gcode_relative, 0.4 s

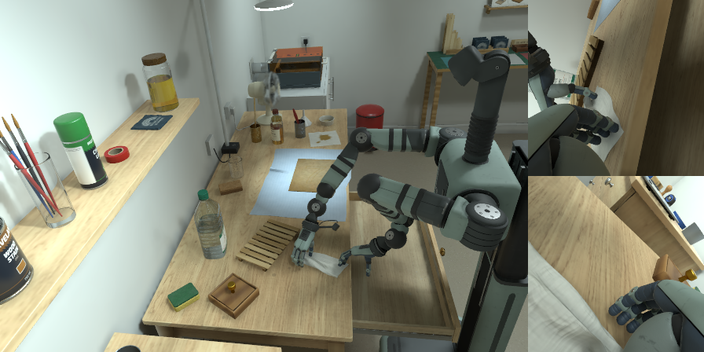R 559 24 795, 3 6 -100, 44 90 7, 53, tips 12 5 104, 18 71 105, 3 71 105, -11 71 102. L 378 37 786, 24 26 -94, -92 36 -13, 81, tips 13 10 103, 18 -83 105, 3 -90 105, -11 -90 103. Base. Camera 385 1050 1858, 23 -81 -54, -97 -21 -10

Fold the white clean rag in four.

T1 G91 G1 X0.0 Y0.0 Z0.0 A0.0 B0.0 C0.0 S50.0
T1 M100 (thumb) 1.2 6.9 0.7
T2 G91 G1 X0.0 Y0.0 Z0.0 A0.0 B0.0 C0.0 S80.1
T2 M100 (index) -1.0 4.9 0.8
